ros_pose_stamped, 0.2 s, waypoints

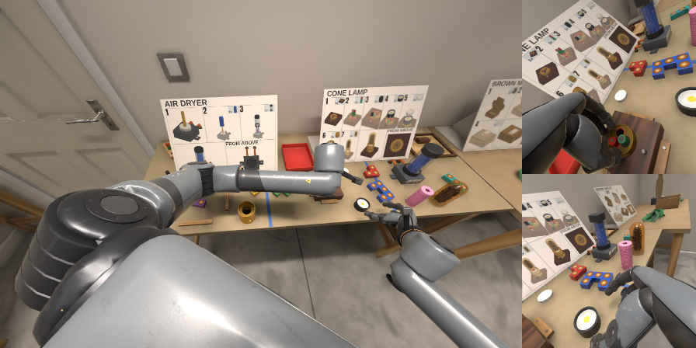R 534 -185 53, 42 57 -71, 74 -67 -10, 43, tips 17 6 123, 27 87 125, 6 44 75, -13 41 67. L 572 4 68, 0 -2 -100, -100 5 0, 30, tips 16 -23 124, 26 -70 125, 6 -70 124, -13 -40 66. Base. Head 28 52. Camera 117 36 587, 54 29 -79, 48 -88 0
right_pose: {position: {x: 0.5340, y: -0.1855, z: 0.0534}, orientation: {x: -0.852, y: -0.357, z: -0.329, w: 0.197}}
right_gripper: {position: 0.0431}
right_thumb: {thumb_x: 0.0168, thumb_y: 0.0057, thumb_z: 0.1231}
right_index: {index_x: 0.0272, index_y: 0.0867, index_z: 0.1250}
right_middle: {middle_x: 0.0056, middle_y: 0.0440, middle_z: 0.0748}
right_ring: {ring_x: -0.0131, ring_y: 0.0405, ring_z: 0.0670}
left_pose: {position: {x: 0.5723, y: 0.0045, z: 0.0684}, orientation: {x: 0.689, y: -0.725, z: 0.005, w: 0.006}}
left_gripper: {position: 0.0301}
left_thumb: {thumb_x: 0.0164, thumb_y: -0.0232, thumb_z: 0.1238}
left_index: {index_x: 0.0256, index_y: -0.0698, index_z: 0.1248}
left_middle: {middle_x: 0.0056, middle_y: -0.0699, middle_z: 0.1244}
left_ring: {ring_x: -0.0131, ring_y: -0.0402, ring_z: 0.0663}
base: {forward: 0.0000, left: 0.0000, turn_left: 0.000}
head: {pan: 0.496, tilt: 0.905}

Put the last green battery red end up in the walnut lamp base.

right_pose: {position: {x: 0.5346, y: -0.1850, z: 0.0537}, orientation: {x: -0.852, y: -0.358, z: -0.327, w: 0.197}}
right_gripper: {position: 0.0429}
right_thumb: {thumb_x: 0.0169, thumb_y: 0.0058, thumb_z: 0.1231}
right_index: {index_x: 0.0271, index_y: 0.0867, index_z: 0.1249}
right_middle: {middle_x: 0.0056, middle_y: 0.0443, middle_z: 0.0748}
right_ring: {ring_x: -0.0131, ring_y: 0.0404, ring_z: 0.0673}
left_pose: {position: {x: 0.5676, y: 0.0149, z: 0.0902}, orientation: {x: 0.688, y: -0.725, z: 0.000, w: 0.000}}
left_gripper: {position: 0.0295}
left_thumb: {thumb_x: 0.0166, thumb_y: -0.0239, thumb_z: 0.1238}
left_index: {index_x: 0.0257, index_y: -0.0698, index_z: 0.1248}
left_middle: {middle_x: 0.0056, middle_y: -0.0696, middle_z: 0.1244}
left_ring: {ring_x: -0.0134, ring_y: -0.0409, ring_z: 0.0654}
base: {forward: -0.0003, left: 0.0000, turn_left: 0.000}
